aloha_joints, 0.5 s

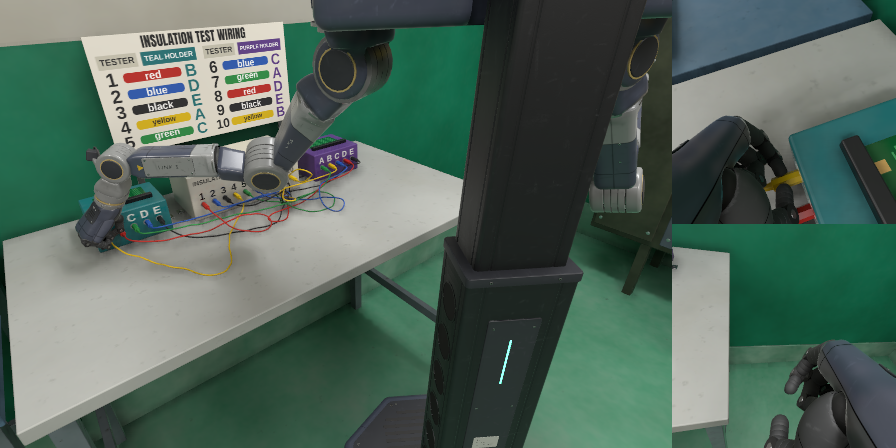R joints 67 29 -32 99 55 -97 -12, 443 -337 155, -4 40 -91, 100 9 0, 12, tips 17 28 106, 17 66 108, 6 43 74, -10 40 66, -21 39 59. L joints 57 48 42 51 -28 -63 48, 250 785 35, 48 2 -88, 56 -77 30, 0, tips 16 -35 106, 18 -56 108, 6 -45 62, -11 -43 56, -22 -42 51. Torso joints 662. Base. Camera -599 273 532, 87 -3 -50, -6 -100 -3
[1.002, 0.846, 0.735, 0.897, -0.481, -1.091, 0.830, 0.00, 0.016, -0.035, 0.106, 0.018, -0.056, 0.108, 0.006, -0.045, 0.062, -0.011, -0.043, 0.056, -0.022, -0.042, 0.051, 1.174, 0.504, -0.562, 1.722, 0.963, -1.690, -0.214, 0.12, 0.017, 0.028, 0.106, 0.017, 0.066, 0.108, 0.006, 0.043, 0.074, -0.010, 0.040, 0.066, -0.021, 0.039, 0.059, 0.662, 0.000, 0.000, 0.000]

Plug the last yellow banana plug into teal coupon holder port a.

[1.002, 0.845, 0.736, 0.897, -0.480, -1.090, 0.828, 0.13, 0.016, -0.025, 0.106, 0.017, -0.067, 0.107, 0.006, -0.044, 0.067, -0.011, -0.041, 0.060, -0.022, -0.040, 0.055, 1.174, 0.504, -0.562, 1.723, 0.963, -1.690, -0.214, 0.13, 0.017, 0.028, 0.106, 0.017, 0.066, 0.108, 0.006, 0.044, 0.073, -0.010, 0.040, 0.066, -0.021, 0.039, 0.059, 0.662, 0.000, 0.000, 0.000]
